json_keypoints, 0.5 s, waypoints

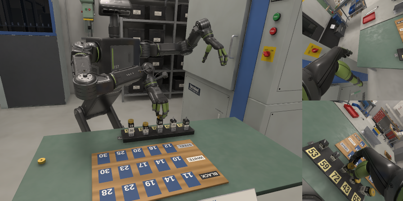R 466 -61 113, 0 1 -100, 98 -20 0, 21, tips 15 28 125, 24 64 125, 6 65 125, -10 43 56, -22 42 51. L 502 330 335, 0 0 -100, -100 0 0, 96, tips 15 12 123, 21 -106 124, 4 -106 125, -13 -107 122, -28 -104 102. Base. Camera 994 -674 480, -65 68 -34, 71 70 3
{"right": {"points": [465.7, -61.3, 233.0, 446.1, -56.3, 113.0, 486.4, -64.7, 113.1], "thumb": [14.8, 28.4, 124.6], "index": [24.0, 64.4, 125.4], "middle": [6.3, 64.9, 124.8], "ring": [-9.9, 42.8, 56.1], "little": [-21.8, 41.9, 51.0]}, "left": {"points": [501.7, 331.0, 455.4, 443.6, 330.6, 335.5, 559.6, 330.2, 335.4], "thumb": [15.1, 12.0, 123.1], "index": [21.1, -105.7, 124.2], "middle": [4.0, -106.2, 125.3], "ring": [-12.5, -106.9, 121.5], "little": [-28.1, -104.4, 102.2]}, "base": [0.0, 0.0, 0.000]}

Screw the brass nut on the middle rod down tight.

{"right": {"points": [466.0, -62.0, 232.4, 443.4, -78.1, 112.4, 489.4, -46.8, 112.4], "thumb": [14.9, 21.0, 124.6], "index": [24.0, 70.9, 125.4], "middle": [6.3, 72.5, 125.2], "ring": [-9.8, 39.8, 62.4], "little": [-21.3, 40.2, 56.2]}, "left": {"points": [501.3, 329.6, 456.0, 443.3, 329.4, 336.0, 559.3, 329.1, 336.0]}, "base": [0.1, 0.0, 0.000]}
